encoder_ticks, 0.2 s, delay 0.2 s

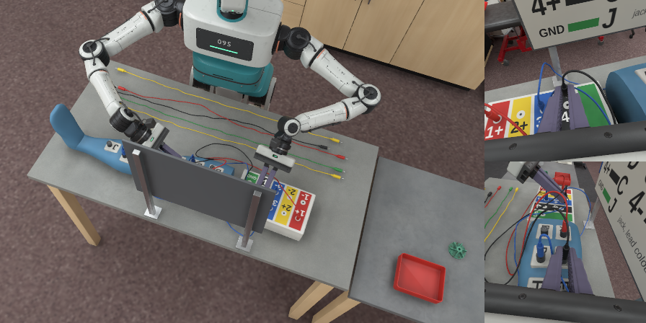R joints 79 38 -80 85 -58 49 -50, 561 -6 149, 13 83 -54, 99 -16 0, 11. L joints 70 68 -76 123 -143 55 60, 576 255 122, 80 -13 -58, -16 -99 0, 11. Torso joints 315. Base. Camera 1198 262 1449, -48 -6 -87, -26 96 8
2952,2486,1143,3010,1385,2609,1476,11,2839,2819,1184,3446,416,2670,2726,11,315,0,0,2048

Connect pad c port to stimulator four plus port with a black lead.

2952,2485,1142,3009,1384,2609,1476,0,2834,2819,1183,3449,410,2671,2731,0,315,0,0,2048
